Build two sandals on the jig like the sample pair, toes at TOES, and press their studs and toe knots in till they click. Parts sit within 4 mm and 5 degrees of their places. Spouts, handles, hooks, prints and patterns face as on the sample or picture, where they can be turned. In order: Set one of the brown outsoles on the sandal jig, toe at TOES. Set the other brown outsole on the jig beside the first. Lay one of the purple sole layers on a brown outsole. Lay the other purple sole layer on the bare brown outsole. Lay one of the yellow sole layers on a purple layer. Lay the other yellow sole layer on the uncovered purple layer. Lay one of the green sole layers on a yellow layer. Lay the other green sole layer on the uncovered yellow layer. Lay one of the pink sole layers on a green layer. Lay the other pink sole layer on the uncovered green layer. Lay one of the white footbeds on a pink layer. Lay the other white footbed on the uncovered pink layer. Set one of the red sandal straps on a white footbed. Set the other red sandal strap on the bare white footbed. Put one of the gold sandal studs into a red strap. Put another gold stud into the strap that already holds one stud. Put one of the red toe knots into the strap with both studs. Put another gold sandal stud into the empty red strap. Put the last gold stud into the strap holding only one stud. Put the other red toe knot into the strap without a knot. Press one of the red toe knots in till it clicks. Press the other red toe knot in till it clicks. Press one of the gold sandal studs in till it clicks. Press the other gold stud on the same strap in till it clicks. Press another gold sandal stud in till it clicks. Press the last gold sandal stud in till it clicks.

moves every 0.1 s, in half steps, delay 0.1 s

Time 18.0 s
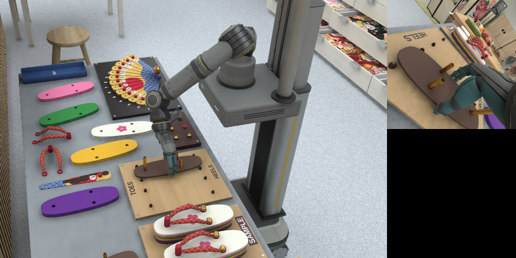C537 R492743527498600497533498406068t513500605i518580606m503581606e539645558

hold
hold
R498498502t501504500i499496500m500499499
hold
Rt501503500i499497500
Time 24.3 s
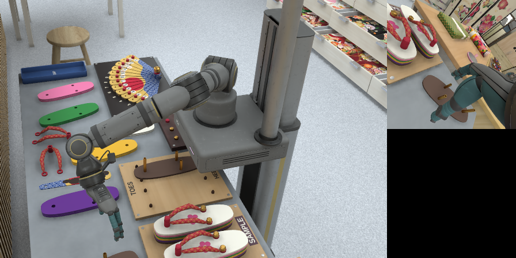C537 R456721437501600499559498419081t512489603i518589604m503589605e504652492

B527533500
B521525500
B513517500
hold
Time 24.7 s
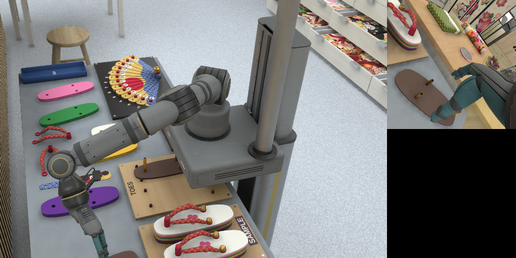C537 R451721425501600498559498419081t512489603i518589604m503589605e499652481

hold
hold
hold
hold
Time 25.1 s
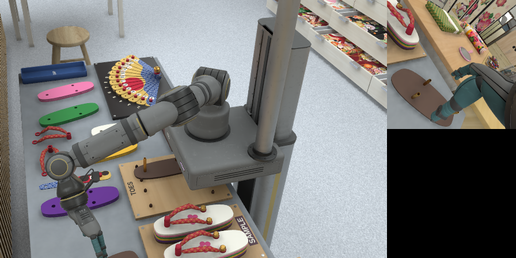C537 R451721424501600498559498419081t512489603i518589604m503589605e499652479

hold
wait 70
R500502502
R500516500
R500534500
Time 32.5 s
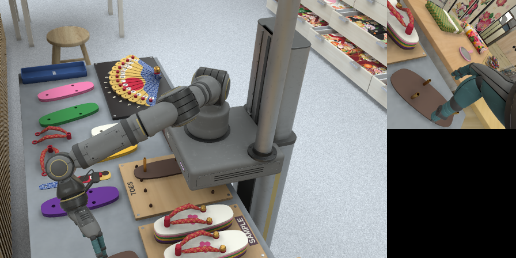C537 R451721424501600498559498419081t512489603i518589604m503589605e499653479

R500554498
R501568496
R501580496
R503584495
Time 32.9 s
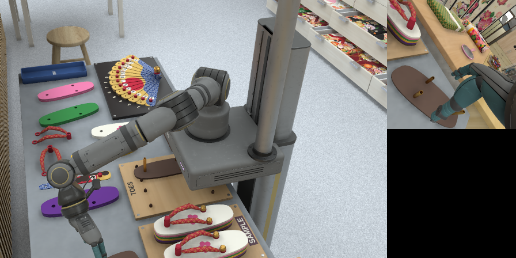C537 R451729423501600499559498419081t512489603i518589604m503589605e497658478

R502580498
R502574498
R500560500
R500546500
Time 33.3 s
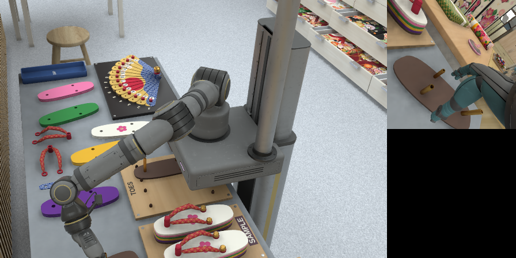C537 R451741422501600499559498419081t512489603i518589604m503589605e496663477

R500528502
hold
hold
hold
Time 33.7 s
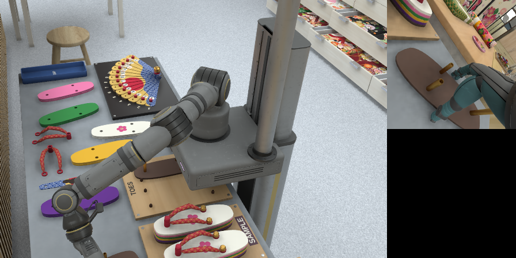C537 R452747422501600498559498419081t512489603i518589604m503589605e495667477

hold
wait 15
Rt500505501i500498500m500498500
Rt500510501i500495501m500495500
Rt500509501i500494501m500495500
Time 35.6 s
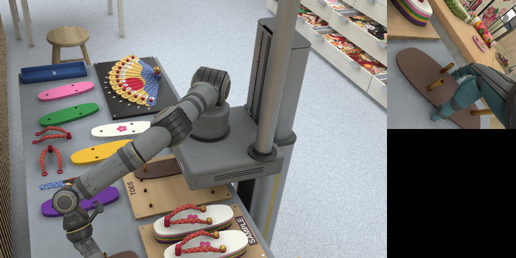C537 R452747422501600498559498419081t512492604i518587605m503588605e495667477

Rt500507500i500494500m500495500
Rt500500501i500499500m500495500
Rm500499500
Rt500508501i500496501
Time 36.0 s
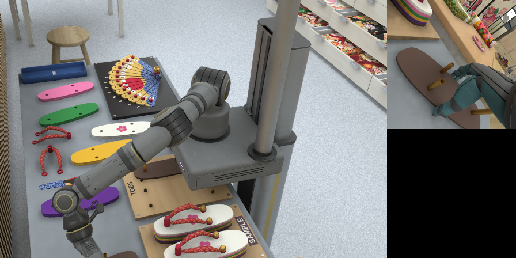C537 R452747422501600498559498419075t512496605i518584605m503583605e495667477

Rt500511500i500495501
Rm500499500
Rt501508501m500498501
Rt501507501m500497500
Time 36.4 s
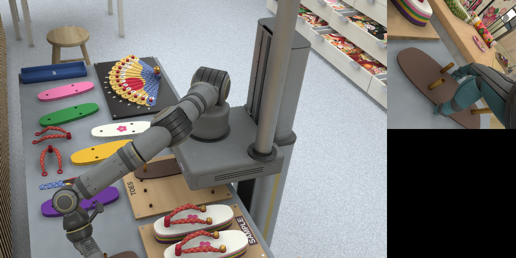C537 R452747422501600499559498419071t512499604i518582605m503583605e495667477

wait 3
R498498500
R498484500
R498466500
R500434502
R500404502
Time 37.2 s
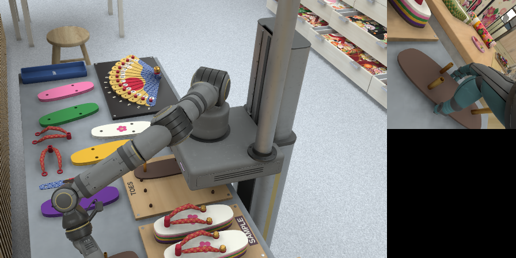C537 R451743422501600498559498419069t513500605i518582605m503582605e495665477

R503380504
R503366508500502500500
R519372529500512500500
R537388553500524500500
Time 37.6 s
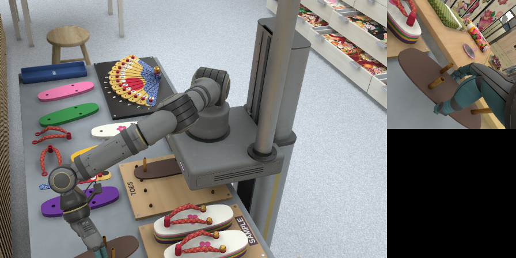C537 R452724423500600498558498419069t513501605i518582605m503582605e500653478

R558422578500536500500
R570458592500542498500t500505500i500495500
R565490586502538498500
R552508570502530498500
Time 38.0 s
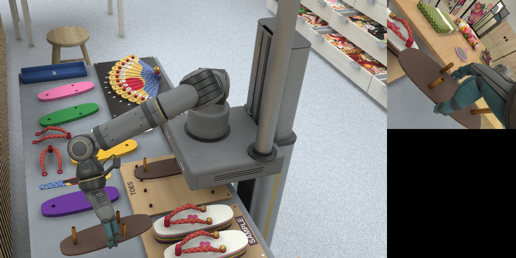C537 R461715435500600497541498409068t513501605i518581605m503582605e515637482

R534512547
R516508526502510500500
R506504511
hold
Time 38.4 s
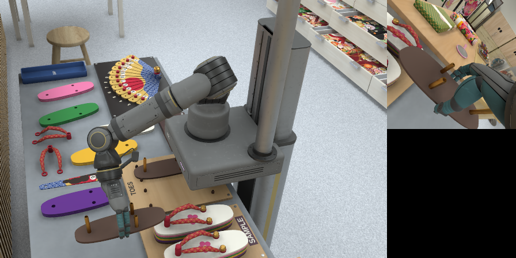C537 R466716440500600498534498406068t513501604i518581605m503582605e520634484

hold
hold
hold
B496497500
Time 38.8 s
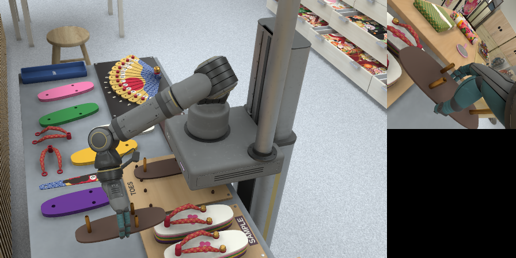C537 R466717440500600499533499406068t513501604i518581605m503582605e520634484

B488490500
B478481500
B469473500
B461467500
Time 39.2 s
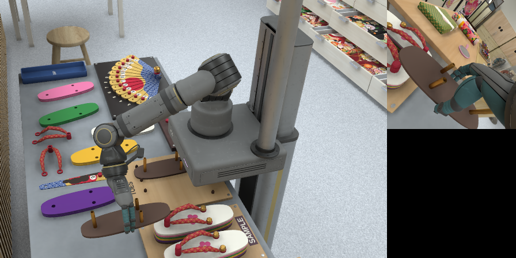C537 R471717449500600499533499406068t513501604i518581605m503582605e525633492

B454462500
B450458500
B448456500
Rt499506500i499495501m500497500 B448456500
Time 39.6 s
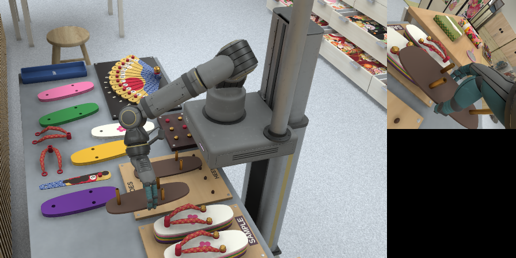C537 R482717468500600499533499406068t513501604i518581605m503582605e535633508

B450458500
B454461500
B461467499
B469474499
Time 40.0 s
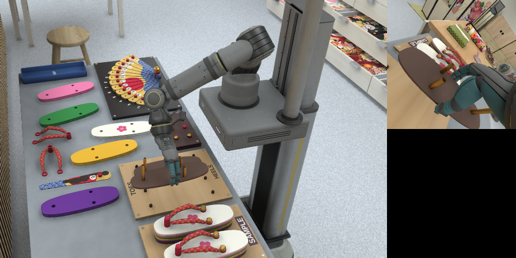C537 R497716493500600498533499406067t512501604i518580605m503581605e552634535

B478482500
B488490501
hold
hold
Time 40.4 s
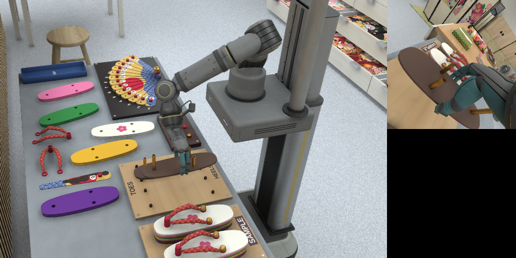C537 R501716499500600498533499406066t512501604i517580605m503581605e556634542

hold
hold
R501500504
R498514502t501506501
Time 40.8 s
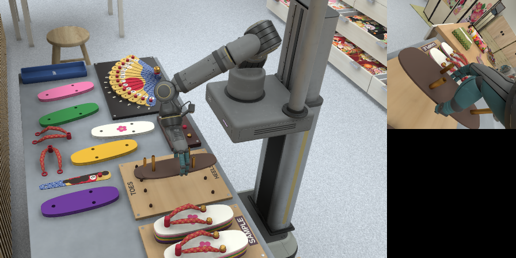C537 R501717499500600499533499406066t512502604i517580605m503581605e556634542

R498530502
R499544504498500500500
R501554504
R501560506498502500500
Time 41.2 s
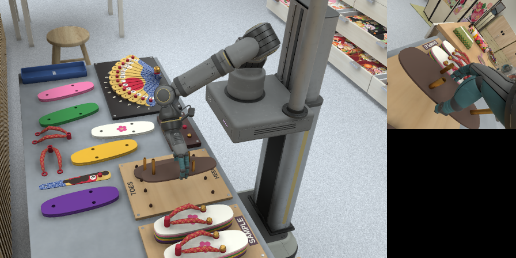C537 R501722499500600498533498406066t512502605i517580605m503580605e555636540

R501562504498502500500
R501562506498502502500
R501562506
R501560506
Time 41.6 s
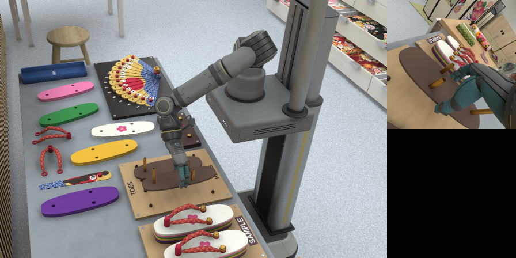C537 R502732499499600497532498405066t512502605i517580605m503580605e553641538

R499558504498502500500
R500548502
R500538502
R500528502
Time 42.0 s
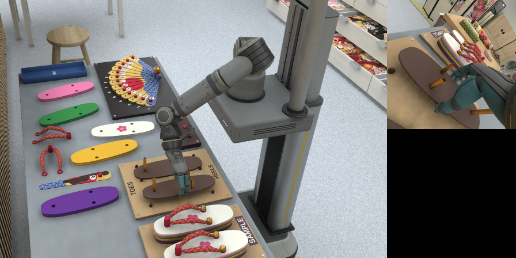C537 R502740500499600497532497405066t512502605i517580605m503580605e551646535

R498522502
hold
R498508502
hold
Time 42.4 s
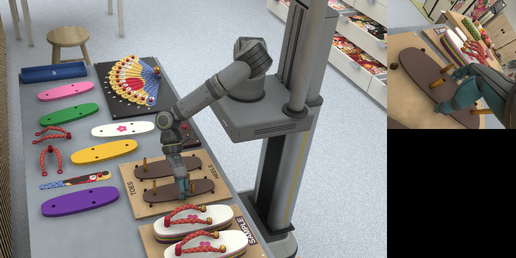C537 R502743500499600497532497405066t512502605i517580605m503580605e550648535

hold
Rt500504500i500497500m500499500
Rt500501500i500499500
Rt500499500i500501500m500501500
Rt500499500i500501500m500502500
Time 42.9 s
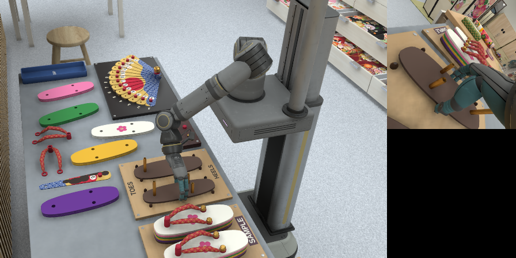C537 R502743500499600497532497405067t512501605i518580605m503581605e550648535

Rt500498500i500502500m500502500
Rt500497500i500502500m500503500
Rt500493500i500505500m500505500
Rt501489498i500506499m500507500
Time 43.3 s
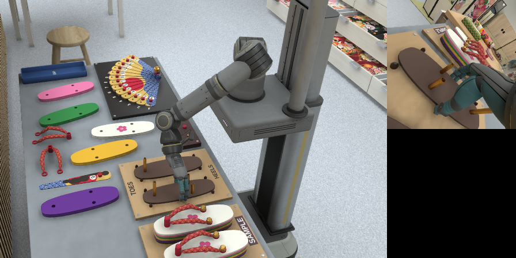C537 R502743500499600497532497405071t512499605i518583605m503583605e550648535

Rt501491498
hold
Rt500499500
hold
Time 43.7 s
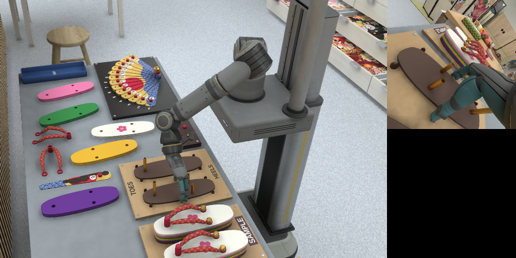C537 R502743500499600497532497405081t513489603i518586605m503590605e550648535

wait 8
R500496502
R500480502
R498460502
R498428500
